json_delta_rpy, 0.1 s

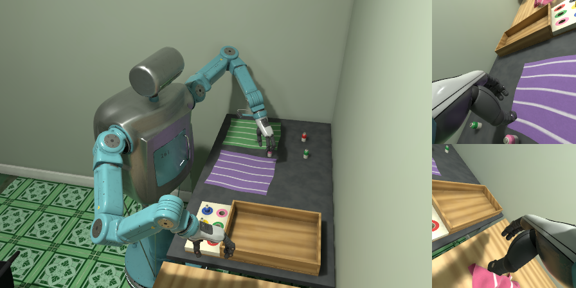R 576 -323 210, 0 0 -100, 79 61 0, 65, tips 15 7 125, 21 87 125, 4 87 125. L 393 349 105, 0 0 -100, -92 40 0, 39, tips 15 -20 124, 22 -73 125, 4 -74 125. Base. Camera 982 -846 1072, -48 66 -58, 83 56 -4

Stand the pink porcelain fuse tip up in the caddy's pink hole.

{"right": {"grip": 0.68}, "left": {"position": {"x": -4.8, "y": 18.1, "z": -8.4}, "rotation": {"roll": 0.0, "pitch": 0.0, "yaw": 1.0}}}
